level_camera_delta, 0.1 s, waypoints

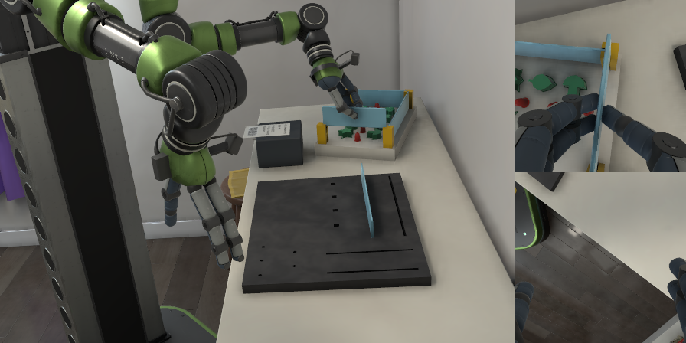R -129 442 756, 0 100 0, 63 0 -78, 126, tips 0 -75 146, 12 74 147, -12 74 147. L 176 542 1436, 48 88 -6, -33 12 -94, 0, tips 0 8 144, 12 -7 146, -12 -7 146. Base. Camera 656, -4 42 90, 99 11 0

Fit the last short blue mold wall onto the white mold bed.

R500500500500500500500 L500503502498500501501t500480489i500520490m500518491 B500500500
